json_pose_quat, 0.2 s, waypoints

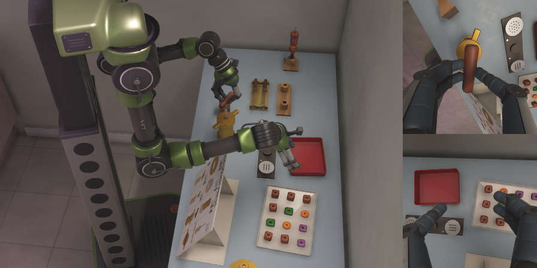R 552 -180 944, 49 -8 -87, -17 -99 0, 74, tips 0 -46 145, 12 45 147, -12 45 146. L 384 99 974, 0 0 -100, 73 -68 0, 13, tips 0 15 144, 12 -16 146, -12 -16 146. Base. Camera 89 -1247 2409, 9 64 -76, 98 -18 -3
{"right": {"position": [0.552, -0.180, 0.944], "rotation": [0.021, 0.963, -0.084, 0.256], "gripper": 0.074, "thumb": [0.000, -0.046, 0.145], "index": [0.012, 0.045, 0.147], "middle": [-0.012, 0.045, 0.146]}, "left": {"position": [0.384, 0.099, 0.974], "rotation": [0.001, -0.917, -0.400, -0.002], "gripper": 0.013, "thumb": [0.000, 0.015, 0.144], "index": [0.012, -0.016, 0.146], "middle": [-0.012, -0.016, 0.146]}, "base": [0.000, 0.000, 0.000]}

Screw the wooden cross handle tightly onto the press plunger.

{"left": {"position": [0.382, 0.100, 0.962], "rotation": [0.002, -0.920, -0.393, -0.001], "gripper": 0.000, "thumb": [0.000, -0.013, 0.130], "index": [0.012, 0.011, 0.133], "middle": [-0.012, 0.010, 0.133]}}
